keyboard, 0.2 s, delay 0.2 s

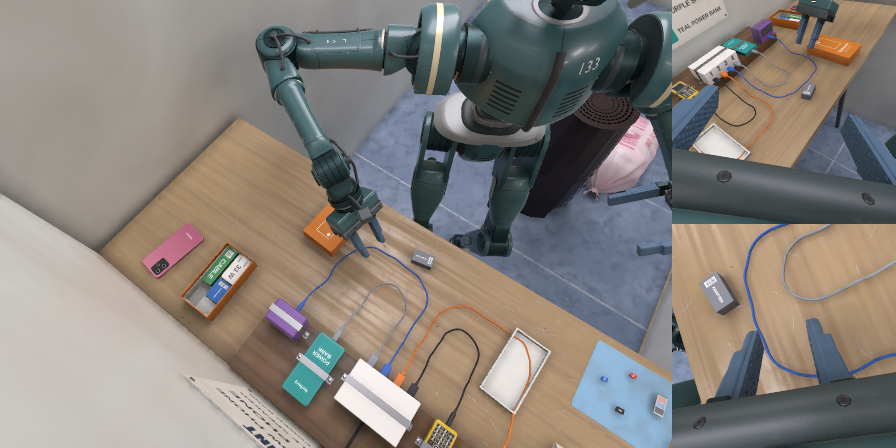R 45 790 333, 39 82 -41, -72 0 -70, 40. L 471 604 287, -93 37 -4, 9 34 94, 110. Base. Camera 891, -4 90 44, 100 4 0

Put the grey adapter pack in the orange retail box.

R> d33 r2 w3 q7
